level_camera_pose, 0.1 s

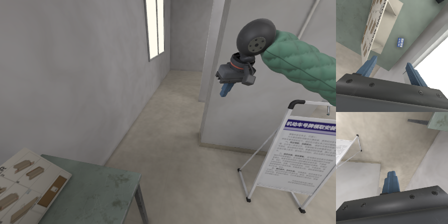R 229 210 461, -4 94 34, -99 1 -16, 0. L -873 410 287, 1 100 3, -98 1 -19, 80. Base. Camera 1650, 0 55 84, 100 0 0
R557552365496594534401501484000 L282603322501600503402501481080 B500500500

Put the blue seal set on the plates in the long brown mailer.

R557552365495594534401501484000 L271610319500600500405500469080
